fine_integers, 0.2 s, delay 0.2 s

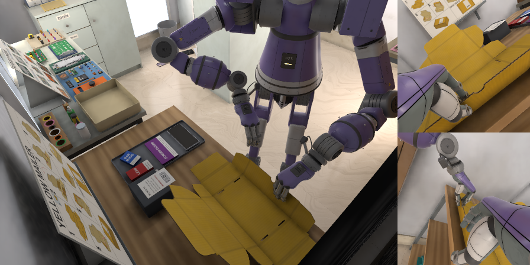R 288 -72 105, 21 14 -97, 80 54 25, 48, tips 15 15 124, 21 78 125, 4 78 125, -12 79 122. L 464 63 51, 23 -19 -96, -73 62 -30, 0, tips 16 -38 124, 23 -51 125, 4 -50 125, -13 -47 122. Base. Camera 1012 45 883, -64 -30 -71, -35 93 -8
28753,-7175,10497,14084,26480,3330,4813,1549,1508,12422,2106,7815,12506,421,7827,12520,-1240,7884,12180,46353,6317,5147,-12524,27126,-4117,0,1608,-3793,12417,2300,-5098,12527,356,-4974,12456,-1283,-4734,12161,0,0,0

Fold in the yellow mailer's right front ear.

25420,-5603,8225,13000,27286,3307,4791,1549,1537,12420,2101,7745,12506,422,7888,12540,-1242,7845,12108,47043,5957,5738,-12693,28448,-663,0,1810,-6679,11112,1901,-3300,11628,418,-4468,12211,-1182,-4240,11967,2,0,0
